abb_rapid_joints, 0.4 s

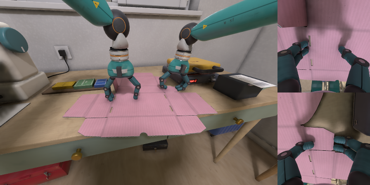R joints 92 45 -81 67 -87 69 -53, 595 -162 762, 0 11 -99, 5 -99 -11, 46, tips 0 -32 129, 12 31 130, -12 31 130. L joints 117 36 -116 87 -74 52 -20, 508 63 779, 2 1 -100, 3 -100 -1, 81, tips 0 49 145, 12 -49 146, -12 -50 146. Torso joints 431. Base. Head 0 31. Camera 190 0 990, 85 0 -52, 0 -100 0
T_ROB_R: MoveAbsJ [91.6,45.3,-81.3,66.6,-86.6,69.2,-53.1], vmax, fine, tool0;
T_ROB_R: g_MoveTo 46.1;
T_ROB_R: Set_thumb [0.0,-32.3,129.1];
T_ROB_R: Set_index [11.5,31.1,130.0];
T_ROB_R: Set_middle [-11.5,30.8,129.9];
T_ROB_L: MoveAbsJ [117.4,36.1,-116.4,87.5,-74.5,51.9,-20.5], vmax, fine, tool0;
T_ROB_L: g_MoveTo 81.2;
T_ROB_L: Set_thumb [0.0,49.0,145.3];
T_ROB_L: Set_index [11.5,-48.9,146.3];
T_ROB_L: Set_middle [-11.5,-49.6,146.0];
Set_torso [431.4];
Set_base [0.0,0.0,0.0];
Set_head [0.1,31.4];

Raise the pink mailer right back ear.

T_ROB_R: MoveAbsJ [92.3,43.8,-81.2,65.6,-86.5,69.5,-52.6], vmax, fine, tool0;
T_ROB_R: g_MoveTo 46.5;
T_ROB_R: Set_index [11.5,31.7,132.0];
T_ROB_R: Set_middle [-11.5,31.0,131.5];
T_ROB_L: MoveAbsJ [116.1,36.4,-116.6,87.2,-75.1,50.2,-21.1], vmax, fine, tool0;
T_ROB_L: g_MoveTo 78.1;
T_ROB_L: Set_thumb [0.0,49.1,145.5];
T_ROB_L: Set_index [11.5,-46.8,147.3];
T_ROB_L: Set_middle [-11.5,-45.2,148.1];
Set_torso [429.9];
Set_base [0.1,0.1,0.0];
